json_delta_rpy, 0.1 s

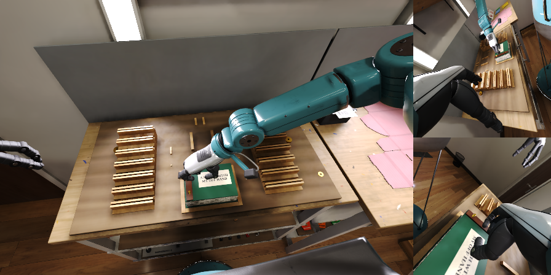R 374 -45 878, 1 2 -100, 8 100 2, 17, tips 17 24 107, 17 69 107, 6 44 74. L 361 331 1055, 0 0 -100, -49 87 0, 96, tips 15 12 123, 21 -106 124, 4 -106 125. Base. Head -12 52. Camera 133 -15 1383, 60 -13 -79, -20 -98 0

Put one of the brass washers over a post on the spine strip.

{"right": {"position": {"x": -2.5, "y": -25.6, "z": 1.7}, "rotation": {"roll": -0.2, "pitch": 0.0, "yaw": 2.0}}}
